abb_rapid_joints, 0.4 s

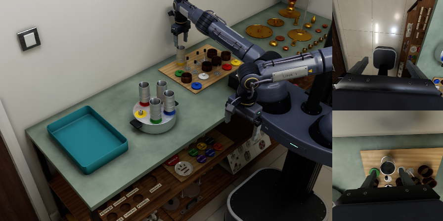R joints 81 53 -55 37 49 83 -24, -3 -814 958, 0 0 -100, -100 -6 0, 65. L joints -40 37 -4 79 -14 77 41, 444 -33 1129, 0 0 -100, 0 -100 0, 110. Torso joints 575. Base. Camera 1230 483 2011, -49 -57 -66, -75 66 -2
T_ROB_R: MoveAbsJ [80.5,53.5,-54.9,36.9,49.1,82.7,-23.6], vmax, fine, tool0;
T_ROB_R: g_MoveTo 64.9;
T_ROB_L: MoveAbsJ [-40.4,37.1,-4.5,78.9,-13.6,76.7,41.2], vmax, fine, tool0;
T_ROB_L: g_MoveTo 110.0;
Set_torso [575.3];
Set_base [0.0,0.0,0.0];

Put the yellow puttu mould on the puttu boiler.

T_ROB_R: MoveAbsJ [80.2,54.3,-54.5,38.1,49.2,80.7,-24.1], vmax, fine, tool0;
Set_base [-0.2,-0.2,0.0];
